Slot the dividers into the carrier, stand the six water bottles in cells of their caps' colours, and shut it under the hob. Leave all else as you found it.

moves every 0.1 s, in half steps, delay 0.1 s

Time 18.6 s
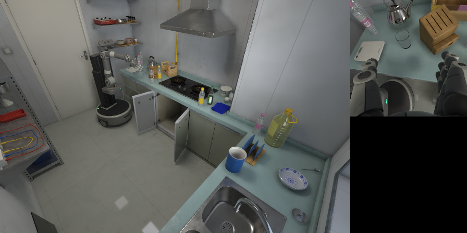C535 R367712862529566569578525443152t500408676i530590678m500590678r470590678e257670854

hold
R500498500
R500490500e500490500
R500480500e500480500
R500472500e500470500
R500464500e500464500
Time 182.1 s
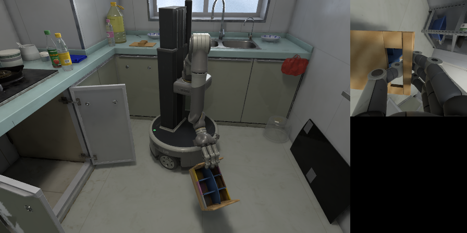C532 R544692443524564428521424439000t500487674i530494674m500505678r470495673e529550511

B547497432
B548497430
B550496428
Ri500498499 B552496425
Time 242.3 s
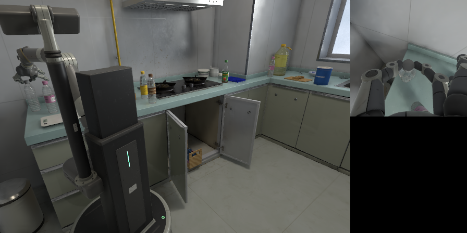C523 R240566581441564549562497578023t500475675i530617663m500521677r470617662e363529492

R500484496i500492505r500492505
R504478492i500492505m500463482r500492505
R509472486500498502500i500492505r500492505
R511464479i500492505r500494504
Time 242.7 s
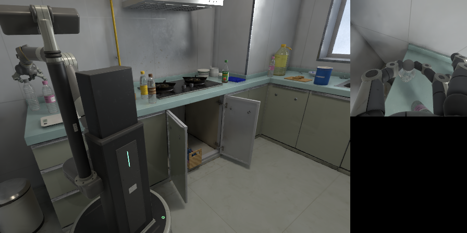C523 R241563579441564549561497579023t500475675i530606670m500521677r470607669e364529491

R516460469500498500500i500492505r500494504
R520460457500498498500i500493503r500493504
R527464445500496498500r500493504
R536464434498496498500i500497501r500493503
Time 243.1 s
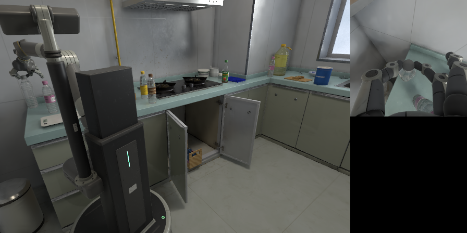C523 R245555570440565547560496580023t500475675i530597675m500521677r470599674e370525486

R542464426498496498500
R548468422498494498500i500498501
R556468427498494498500
R564466431498496498500
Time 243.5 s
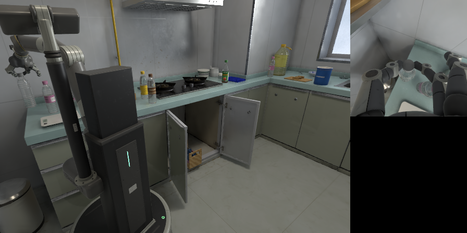C523 R254549555439566545557497582023t500475675i530595676m500521677r470594676e379521478

R569464440498498496500
R575464452496500496500
R581462476496504496500
R584460501496510494500
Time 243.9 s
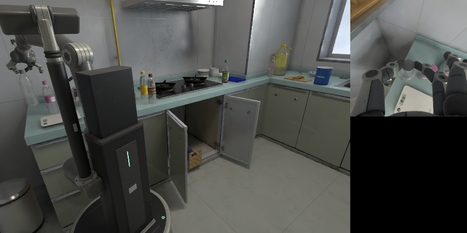C523 R272540543440567544557497582023t500475675i530595676m500521677r470594676e397518466

R585464519496516494500
R584470533496522496500
R584476547498528496500
R579484558498530496500
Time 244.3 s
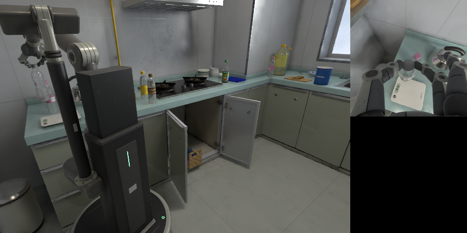C523 R291534550450570551569497572023t500475675i530595676m500521677r470594676e403518462

R571494562498532498500
R563502561500532500500
R551508555502528500500
R543510550502524500500
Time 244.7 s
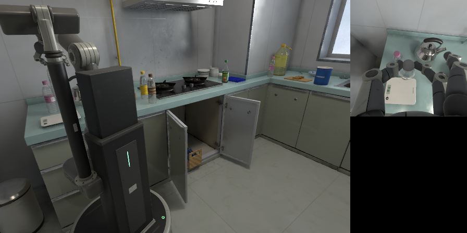C523 R305535563463570561584497555023t500475675i530595676m500521677r470594676e403518462

R532510538502518500500
R523508527502512500500
R513504519502508500500
R509502513502506500500
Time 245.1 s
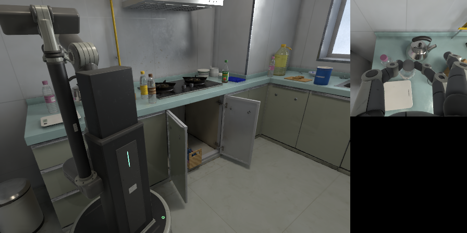C523 R310537570469569565589497546023t500475675i530595676m500521677r470594676e403518462

hold
hold
hold
hold
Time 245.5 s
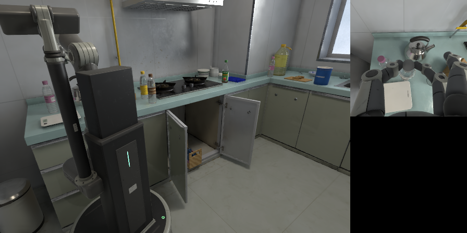C523 R311537571470569566589497545023t500475675i530595676m500521677r470594676e403518462

hold
hold
B499500501
B495500505
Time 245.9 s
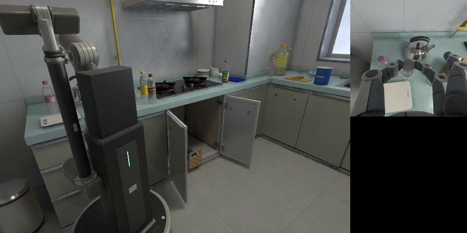C523 R311537571470569566589496545023t500475675i530595676m500521677r470594676e403518462

B490500510
B485500516
B480500520
R500498498 B475499525
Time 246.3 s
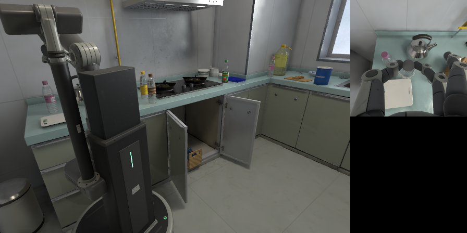C523 R311537564467569565588496548023t500475675i530595676m500521677r470594676e406518460

B471499530
B467499533
R502496498 B462499536
B458498541
